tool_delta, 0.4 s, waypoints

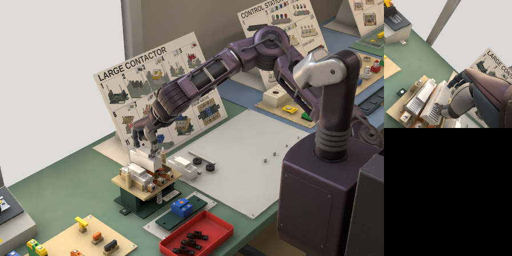R -125 828 1251, 1 100 0, -75 1 66, 25, tips 13 14 104, 13 65 105, 6 38 52, -8 35 47, -19 35 43. Base. Camera 979, 0 52 85, 100 1 0

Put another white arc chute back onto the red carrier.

R500501506500501501485t501518496i501481496m500499501r500500500l501499501 B500500500
